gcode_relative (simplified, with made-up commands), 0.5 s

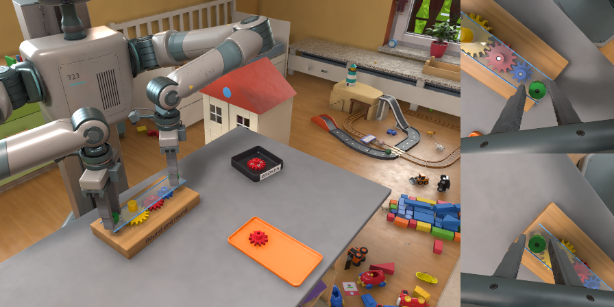R 536 -165 87, 0 0 -100, -73 68 0, 43. L 489 46 86, 0 0 -100, -85 52 0, 43. Base. Camera 1262 -381 738, -64 53 -55, 64 77 -1

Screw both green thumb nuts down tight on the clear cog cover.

T1 G91 G1 X0.0 Y0.0 Z0.0 A0.0 B0.0 C0.0 S2.7
T2 G91 G1 X-0.3 Y-0.3 Z0.2 A-0.1 B-0.4 C0.1 S2.7
